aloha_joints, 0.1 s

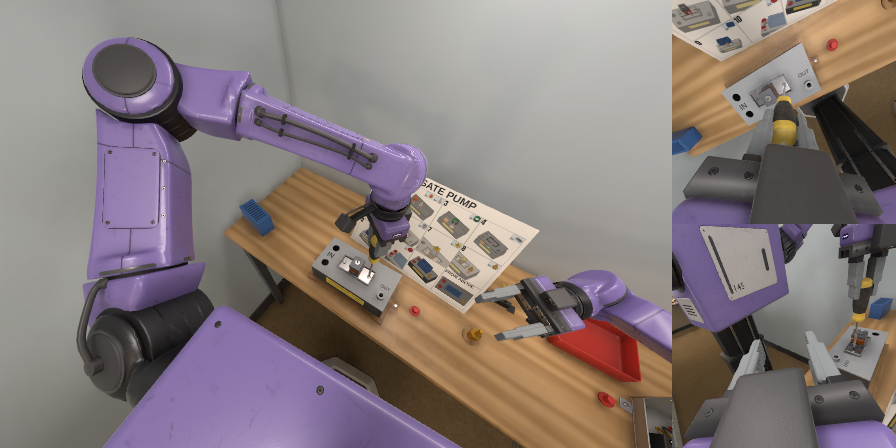R joints 105 65 52 104 143 107 31, 347 -175 260, -60 80 -6, 80 60 0, 56. L joints 132 30 61 118 -35 -84 50, 395 70 260, 1 0 -100, -73 -68 0, 28. Torso joints 801. Base. Camera 116 33 688, 54 27 -80, 45 -89 0
[2.308, 0.529, 1.065, 2.055, -0.619, -1.463, 0.874, 0.30, 1.833, 1.137, 0.901, 1.821, 2.501, 1.871, 0.533, 0.59, 0.801, 0.000, 0.000, 0.000]

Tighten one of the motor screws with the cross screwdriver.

[2.182, 0.580, 1.177, 2.057, -0.670, -1.571, 0.422, 0.00, 1.832, 1.135, 0.901, 1.819, 2.502, 1.871, 0.532, 0.59, 0.801, 0.000, 0.000, 0.000]
